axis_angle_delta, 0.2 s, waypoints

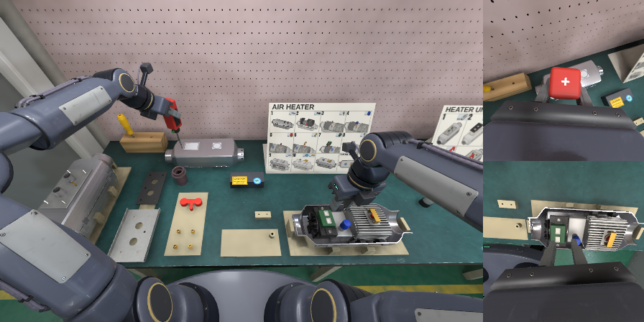R 311 -279 192, 0 0 -100, 16 -99 0, 30. L 621 250 281, 59 -26 -77, -39 -92 1, 42. Base. Head 0 49. Camera 51 1 677, 66 0 -75, 0 -100 0

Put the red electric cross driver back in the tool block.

right position: 0.0 0.0 0.0; rotation: 0.97 -0.24 0.02 0.1
left position: 3.5 5.4 -0.7; rotation: 0.00 -0.07 1.00 6.0; gripper: 3.2
base: 0.0 0.0 0.0
head: -0.1 0.0
